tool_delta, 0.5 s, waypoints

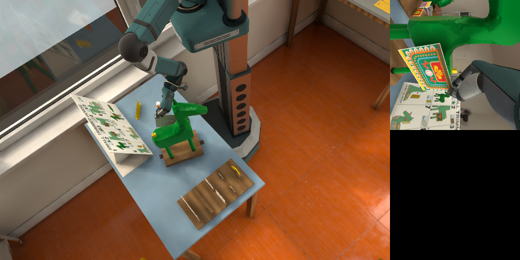R -346 1148 700, -72 64 -27, 14 -25 -96, 0, tips 16 40 124, 17 51 125, 6 45 63. Base. Camera 2108, -13 88 47, 99 14 0

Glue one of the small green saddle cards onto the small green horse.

R503510501499501498500t502509497i502491497m500500500 B500500500
